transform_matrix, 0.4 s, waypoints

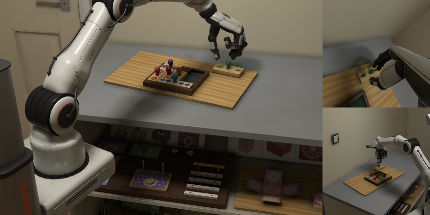R 846 -124 894, -1 2 -100, 73 -69 -2, 39, tips 21 37 177, 34 96 178, 8 96 178, -14 57 94, -30 56 85. Camera -822 -986 1753, 71 49 -50, 56 -83 -3
matrix: 0.686 0.728 -0.012 0.846 0.728 -0.685 0.015 -0.124 0.003 -0.019 -1.000 0.894; gripper: 0.039; thumb: 0.021 0.037 0.177; index: 0.034 0.096 0.178; middle: 0.008 0.096 0.178; ring: -0.014 0.057 0.094; little: -0.030 0.056 0.085

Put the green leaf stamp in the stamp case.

matrix: 0.704 0.710 0.001 0.855 0.710 -0.704 -0.002 -0.132 -0.001 0.002 -1.000 0.890; index: 0.033 0.096 0.178; ring: -0.014 0.057 0.093; little: -0.030 0.055 0.084
